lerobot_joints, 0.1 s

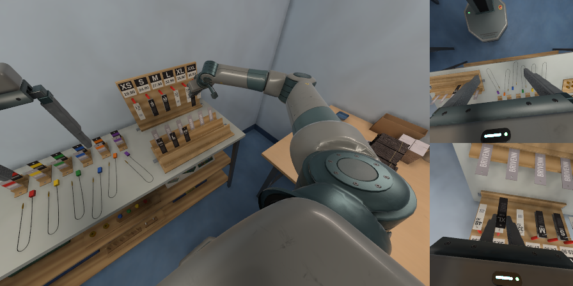R joints 76 56 -77 94 -128 58 -134, 805 -399 179, 70 0 -71, 1 100 0, 27. L joints 117 35 -87 116 -62 96 -97, 473 130 373, 0 0 -100, 0 100 0, 128. Torso joints 706. Base. Camera 118 -48 621, 53 -39 -75, -60 -80 0
{"right_j1.pos": 76.3, "right_j2.pos": 55.7, "right_j3.pos": -76.9, "right_j4.pos": 94.1, "right_j5.pos": -128.1, "right_j6.pos": 57.9, "right_j7.pos": -134.0, "right_grip.pos": 21, "left_j1.pos": 116.7, "left_j2.pos": 34.9, "left_j3.pos": -87.2, "left_j4.pos": 116.0, "left_j5.pos": -62.3, "left_j6.pos": 96.3, "left_j7.pos": -96.8, "left_grip.pos": 100, "t1.pos": 706.4, "forward.pos": 0.0, "left.pos": 0.0, "turn_left.pos": 0.0}

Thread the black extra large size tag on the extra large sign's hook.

{"right_j1.pos": 76.7, "right_j2.pos": 53.8, "right_j3.pos": -76.9, "right_j4.pos": 90.3, "right_j5.pos": -127.3, "right_j6.pos": 57.1, "right_j7.pos": -135.8, "right_grip.pos": 20, "left_j1.pos": 116.7, "left_j2.pos": 34.9, "left_j3.pos": -87.2, "left_j4.pos": 116.1, "left_j5.pos": -62.3, "left_j6.pos": 96.3, "left_j7.pos": -96.8, "left_grip.pos": 100, "t1.pos": 706.4, "forward.pos": -0.1, "left.pos": 0.0, "turn_left.pos": 0.0}
